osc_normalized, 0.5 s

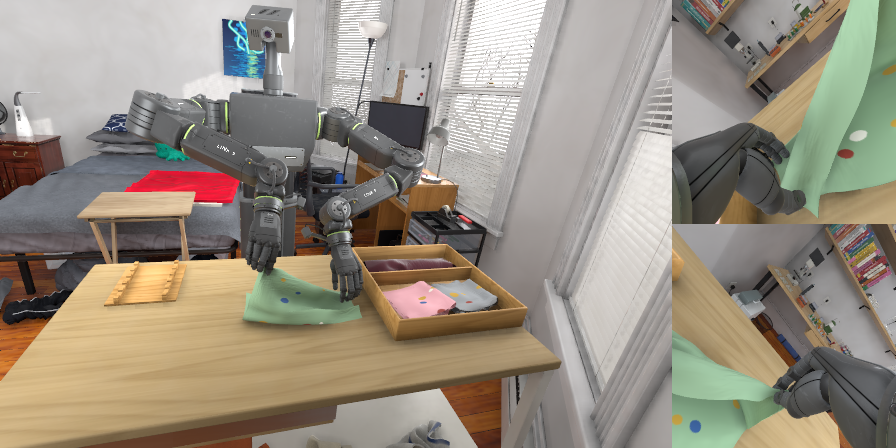R 586 -54 137, 5 -17 -98, 100 0 5, 0, tips 13 38 103, 19 46 107, 2 42 104, -11 39 102, -23 40 92. L 546 130 35, 3 1 -100, -99 -13 -3, 42, tips 12 -12 104, 18 -67 106, 3 -67 105, -10 -67 102, -23 -68 92. Base. Camera 1226 -97 499, -89 26 -37, 25 96 8

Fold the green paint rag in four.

[0.000, 0.000, 0.000, 0.000, 0.000, 0.000, 1.00, 0.000, 0.000, 0.000, 0.000, 0.000, 0.000, 0.000, 0.000, 0.000, 0.000, 0.000, 0.000, 0.000, 0.000, 0.000, 0.003, -0.016, -0.019, 0.000, 0.001, 0.029, 0.00, 0.001, -0.021, 0.001, 0.000, 0.015, 0.000, 0.000, 0.015, 0.000, 0.003, 0.014, -0.002, 0.000, 0.000, 0.000, 0.000, 0.000, 0.000]
